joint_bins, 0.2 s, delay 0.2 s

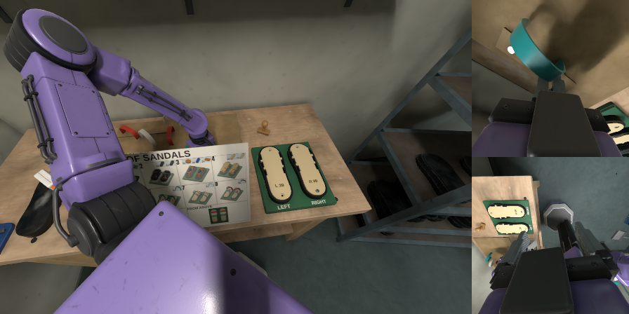R joints 156 50 57 97 80 136 -152, 420 -260 449, 0 0 -100, -62 -78 0, 94. L joints 149 47 -8 120 -60 -41 111, 387 388 34, 1 0 -100, 95 -32 0, 12. Torso joints 824. Base. Head 34 55. Camera 110 40 649, 47 32 -82, 56 -83 0

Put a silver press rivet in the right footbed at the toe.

128 128 128 128 128 128 128 255 130 121 142 126 145 116 135 23 128 128 128 128 128 128
